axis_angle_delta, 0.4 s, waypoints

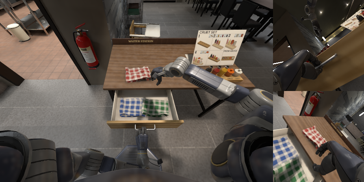R 544 -130 952, 0 0 -100, 91 42 0, 32, tips 15 23 124, 24 70 125, 6 71 125, -10 40 66, -21 39 60. L 292 -52 724, 84 0 -54, -54 0 -84, 0, tips 16 -42 123, 25 -52 126, 6 -48 123, -10 -42 56, -22 -42 51. Base. Head 0 54. Camera 109 -2 1451, 58 0 -82, 0 -100 0

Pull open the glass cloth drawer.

right position: -0.1 0.0 0.1; rotation: -0.38 -0.92 -0.04 0.1; gripper: 3.3; thumb: 0.0 0.0 -0.1; index: 0.0 0.1 0.0; middle: 0.0 0.0 0.0; ring: 0.0 0.0 0.0; little: 0.0 0.0 0.0
left position: -4.2 0.2 0.3; rotation: 0.72 -0.51 -0.48 0.3; thumb: 0.4 -3.5 -2.1; index: -0.8 2.5 -1.2; middle: -0.2 1.4 -1.0; ring: 0.0 0.0 0.0; little: 0.0 0.0 0.0
base: 0.0 0.0 0.0
